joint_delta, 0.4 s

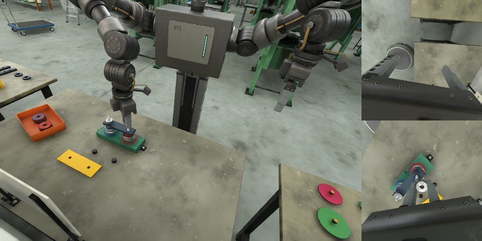R joints 117 9 -130 98 -52 21 -144, 538 -120 142, 1 0 -100, 63 78 1, 26. L joints 152 45 -138 113 -77 37 -142, 440 389 338, 0 0 -100, 96 -28 0, 110. Torso joints 707. Base. Camera 981 189 612, -74 -16 -65, -29 95 10

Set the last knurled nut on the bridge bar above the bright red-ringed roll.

R513503479539528489332474 B500500500
